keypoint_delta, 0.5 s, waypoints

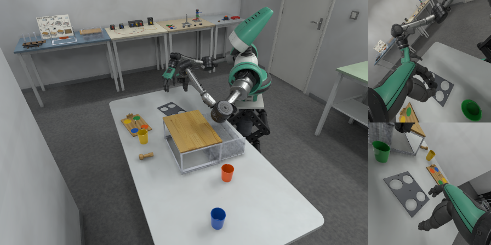R -112 792 1519, 0 100 0, -50 0 -87, 85, tips 14 -3 125, 24 97 125, 6 97 125, -10 40 66, -21 39 60. L -4 704 1338, 0 100 1, 12 1 -99, 15, tips 14 -30 124, 24 -59 125, 6 -59 125, -10 -43 56, -22 -42 51. Base. Camera 930, -1 59 81, 100 2 0

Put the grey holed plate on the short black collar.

R512576410439501516563499479t500500500i500500500m500500500r500500500l500499501 L500500500498500514502500485t501491498i500506498m500503499r500500500l501501501 B500500500
